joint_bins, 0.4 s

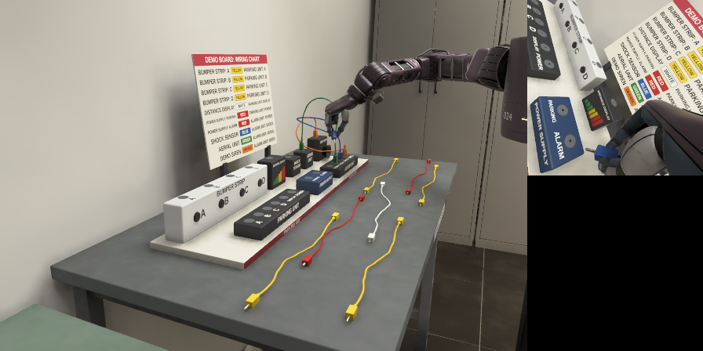R joints 110 89 -116 124 52 -58 41, 447 -363 176, 9 -19 -98, 100 4 9, 3, tips 13 27 104, 14 48 106, 5 37 54, -8 34 48, -18 34 44. Torso joints 675. Base. Camera 737 931 396, -6 -96 -26, -100 6 -1

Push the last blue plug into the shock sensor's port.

120 110 129 92 103 133 91 0 128 128 128 128 128 128 128 128 128 128 128 128 128 128 128 128 128 128 128
